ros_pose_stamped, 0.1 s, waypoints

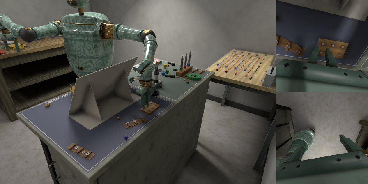R 320 -477 224, 0 0 -100, 0 -100 0, 110. L 377 637 46, -1 0 -100, -96 30 1, 22. Base. Camera 1187 952 578, -81 -36 -46, -41 91 0
right_pose: {position: {x: 0.3204, y: -0.4767, z: 0.2239}, orientation: {x: 1.000, y: 0.000, z: 0.000, w: 0.000}}
right_gripper: {position: 0.1100}
left_pose: {position: {x: 0.3771, y: 0.6368, z: 0.0463}, orientation: {x: 0.593, y: -0.805, z: -0.003, w: 0.002}}
left_gripper: {position: 0.0220}
base: {forward: 0.0000, left: 0.0000, turn_left: 0.000}

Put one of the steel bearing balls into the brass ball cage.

right_pose: {position: {x: 0.3203, y: -0.4768, z: 0.2238}, orientation: {x: 1.000, y: 0.000, z: 0.000, w: 0.000}}
left_pose: {position: {x: 0.3746, y: 0.6302, z: 0.0363}, orientation: {x: 0.587, y: -0.810, z: -0.002, w: 0.002}}
base: {forward: 0.0002, left: 0.0000, turn_left: 0.000}
